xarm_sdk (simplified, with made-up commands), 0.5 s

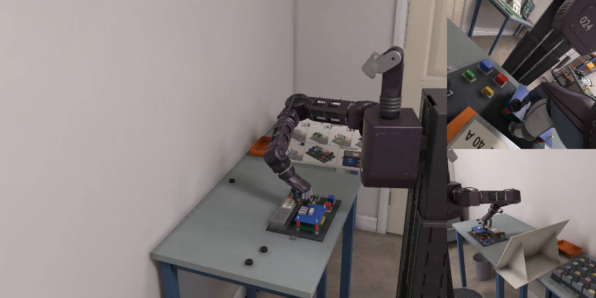R 316 -75 65, 0 0 -100, -96 27 0, 20, tips 13 19 104, 12 65 106, 5 37 62, -8 34 55, -18 33 50. Base. Camera 288 1503 992, 17 -90 -41, -98 -17 -5
arm.set_servo_cartesian([315.8, -74.7, 64.9, 180.0, -0.3, -105.4])
arm.set_gripper_position(206)
arm.move_thumb(13.1, 18.8, 104.2)
arm.move_index(12.1, 65.3, 105.7)
arm.move_middle(5.3, 36.6, 62.3)
arm.move_ring(-8.4, 33.6, 55.3)
arm.move_little(-18.2, 32.9, 49.8)
base.move(0.0, 0.0, 0.0)

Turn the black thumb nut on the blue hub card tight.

arm.set_servo_cartesian([287.3, -73.6, 65.1, 180.1, -0.1, -105.6])
arm.set_gripper_position(174)
arm.move_thumb(13.4, 18.9, 104.5)
arm.move_index(12.2, 59.7, 105.0)
arm.move_middle(5.3, 36.1, 62.5)
arm.move_ring(-8.4, 33.6, 54.6)
arm.move_little(-18.1, 32.9, 49.8)
base.move(0.2, 0.1, 0.0)
